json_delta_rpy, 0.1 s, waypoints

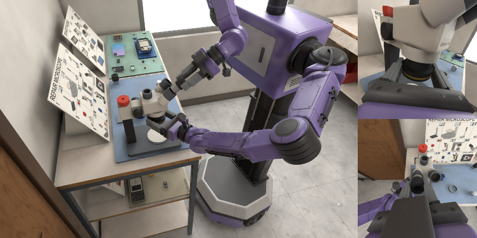R 408 -1 1136, 77 -19 -61, -13 -98 13, 34. L 497 -53 970, 42 -91 0, -91 -42 0, 71. Base. Camera 739 575 1607, -34 -63 -70, -88 48 0

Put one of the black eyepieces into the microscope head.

{"right": {"position": {"x": 1.6, "y": -1.2, "z": -3.7}, "rotation": {"roll": 0.1, "pitch": -0.8, "yaw": 0.0}, "grip": 0.33}, "left": {"position": {"x": 0.4, "y": -0.1, "z": -0.5}, "rotation": {"roll": 0.3, "pitch": -0.2, "yaw": -0.1}, "grip": 0.65}}
